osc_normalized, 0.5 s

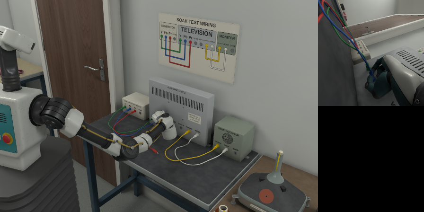R 653 -386 837, 82 15 -56, 29 73 62, 0, tips 21 37 104, 19 57 108, 7 45 63, -10 42 56, -22 42 51. Base. Camera -819 -883 1703, 85 29 -44, 32 -95 0

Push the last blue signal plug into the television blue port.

[0.000, -0.014, -0.002, -0.421, 0.165, -0.007, 1.00, 0.000, 0.000, 0.000, 0.000, 0.000, 0.000, 0.000, 0.000, 0.000, 0.000, 0.000, 0.000, 0.000, 0.000, 0.000, 0.000, 0.000, 0.000]
